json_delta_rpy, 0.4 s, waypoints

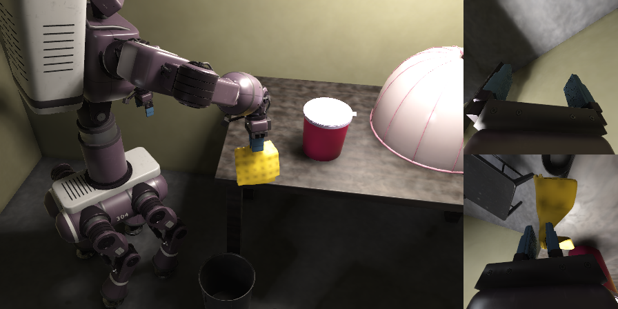R 379 -541 942, -10 -22 -97, 38 89 -24, 20. L 373 333 603, 0 0 -100, -1 100 0, 94. Camera -359 -1418 1885, 45 61 -65, 81 -59 0

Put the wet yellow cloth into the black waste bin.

{"right": {"position": {"x": -70.9, "y": -67.1, "z": -16.1}, "rotation": {"roll": 2.3, "pitch": -0.8, "yaw": -11.7}, "grip": 0.00}, "left": {"position": {"x": 0.2, "y": 0.1, "z": -0.4}, "rotation": {"roll": -0.1, "pitch": 0.0, "yaw": 0.0}}}
